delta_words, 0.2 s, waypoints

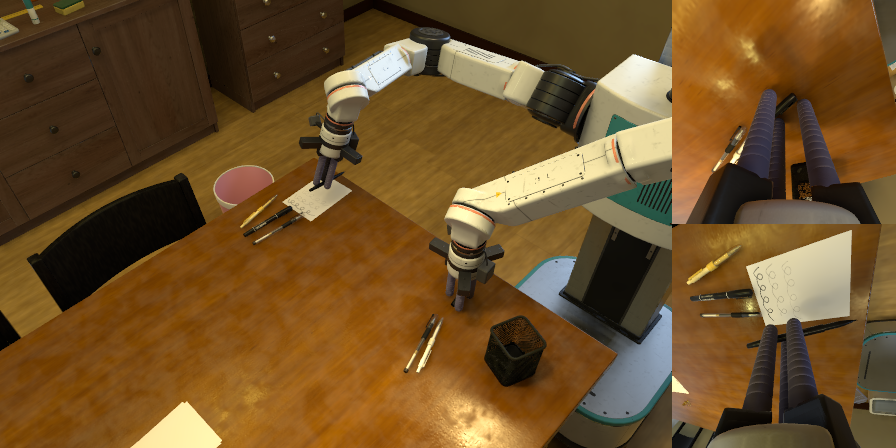R -77 897 1037, -27 96 -5, 19 10 98, 15. L 209 962 727, 0 100 0, 95 0 32, 31. Camera 975, -4 71 70, 100 5 0

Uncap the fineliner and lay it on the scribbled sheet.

R left 13 down 2 away 24 tipaway 1 tipleft 2 close 8 L right 0
